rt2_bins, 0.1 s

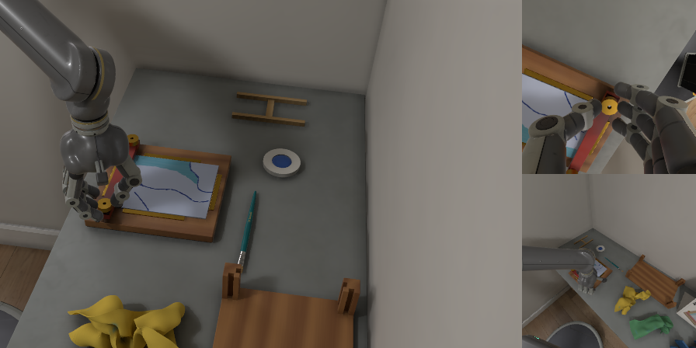R 481 -42 66, 0 0 -100, -100 3 0, 22, tips 0 -23 176, 30 16 177, 0 23 179, -30 16 177. Base. Camera 474 -864 905, 26 67 -69, 95 -30 6

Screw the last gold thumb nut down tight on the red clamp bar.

0 128 127 128 128 129 84 243 128 128 128 128 128 128 128 128 128 128 128 128 128 128 128
